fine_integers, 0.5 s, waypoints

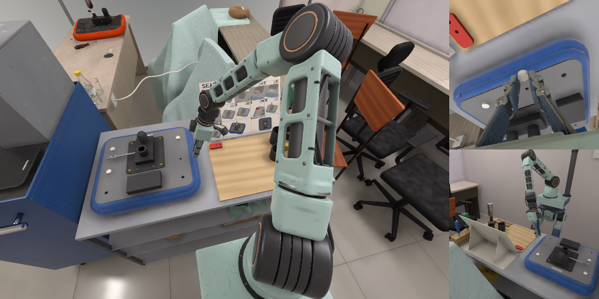R 518 123 126, 5 30 -95, -99 15 0, 19. Base. Camera -6 118 774, 61 -14 -78, -23 -97 0
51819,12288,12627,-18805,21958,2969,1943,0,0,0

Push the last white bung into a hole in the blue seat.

53593,19606,11641,-20554,20457,3218,1159,11,7,0
